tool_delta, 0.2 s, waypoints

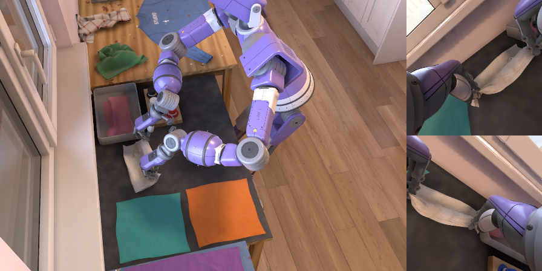R -243 1336 1056, 0 100 0, -98 0 -19, 0, tips 11 52 121, 20 43 123, 3 64 124, -13 52 122. L -207 1340 892, 0 100 0, 98 0 19, 0, tips 16 -36 125, 21 -49 125, 4 -45 124, -12 -47 122. Base. Camera 1392, 0 78 63, 100 1 0

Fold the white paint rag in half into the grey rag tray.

R500500500t510534477i498482489m501489496r500500500 L500500498500500500500t506455474i496525486m502510493r500500500 B500500500
